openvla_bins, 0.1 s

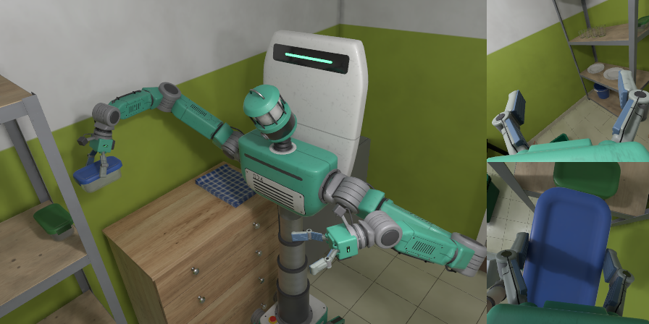R -551 33 1403, -26 94 20, -70 -33 63, 97. L 140 223 923, -96 25 -10, -19 -37 91, 116. Base. Camera 2128, -9 -85 -52

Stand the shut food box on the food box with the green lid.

128 128 128 128 128 128 193 128 128 128 128 128 128 255 149 128 128
